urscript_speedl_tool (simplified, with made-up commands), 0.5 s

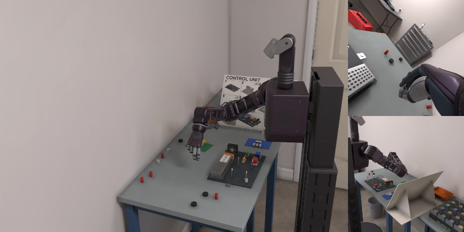R 57 892 1519, -12 99 -6, -27 -9 -96, 6, tips 12 30 105, 21 48 106, 5 49 105, -9 35 48, -18 35 43. Base. Camera 992, -2 41 91, 100 5 0

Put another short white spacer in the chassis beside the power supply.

speedl(in_tool([0.245, 0.027, -0.044, -0.08, 0.08, -0.94]), a=5)
rq_move(255)
set_thumb([0.000, 0.000, 0.000])
set_index([0.000, 0.000, 0.000])
set_middle([0.000, 0.000, 0.000])
set_ring([0.000, 0.000, 0.000])
set_little([0.000, 0.000, 0.000])
set_base([0.000, 0.000, 0.000])
